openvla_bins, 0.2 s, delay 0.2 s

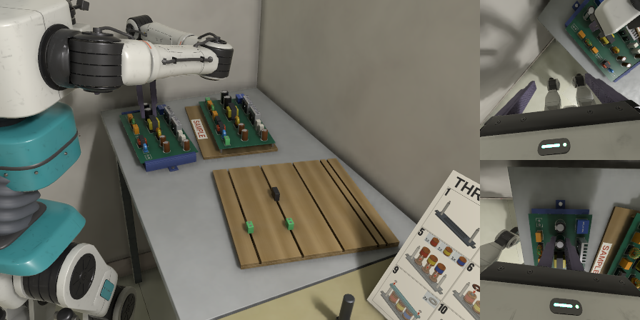R -281 -145 1308, -3 84 54, 96 -13 25, 23. L -448 -200 1152, -4 84 54, 97 15 -17, 128. Base. Camera 643, 3 -84 -54

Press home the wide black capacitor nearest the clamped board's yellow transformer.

128 124 126 128 128 128 0 128 128 128 128 128 128 255 128 128 128
